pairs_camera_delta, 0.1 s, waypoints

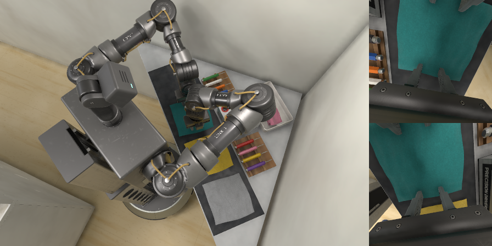R 60 16 1190, 6 35 93, 95 -30 5, 40. L 20 -103 1237, 5 35 93, -95 30 -6, 40. Base. Camera 1969, -6 -35 -93

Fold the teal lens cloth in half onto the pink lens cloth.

R: position x=+1 y=+5 z=+14 rotation rx=+0.1 ry=+0.0 rz=+0.0 | L: position x=+1 y=+5 z=+14 | base forward=+0 left=+0 turn_left=+0.0
